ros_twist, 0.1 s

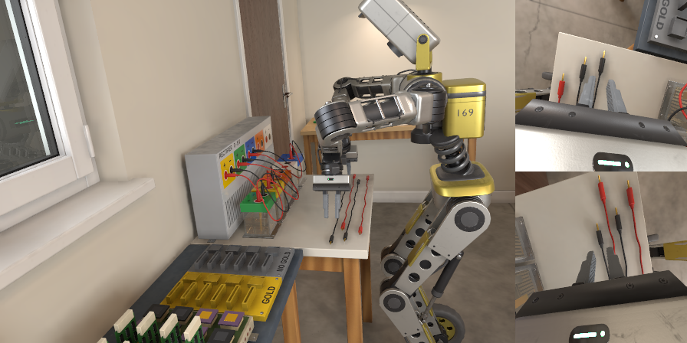R 321 -169 69, 0 -42 -91, -100 0 0, 22. L 320 255 69, 0 42 -91, 100 0 0, 22. Base. Camera 144 1418 579, 31 -91 -29, -95 -29 -11

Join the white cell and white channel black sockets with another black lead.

right_twist: {linear: {x: 0.000, y: -0.028, z: -0.030}, angular: {x: 0.00, y: 0.00, z: 0.00}}
right_gripper: {position: 0.022}
left_twist: {linear: {x: -0.002, y: 0.028, z: -0.031}, angular: {x: 0.00, y: 0.00, z: 0.00}}
left_gripper: {position: 0.022}
cmd_vel: {linear: {x: 0.000, y: 0.000}, angular: {z: 0.00}}
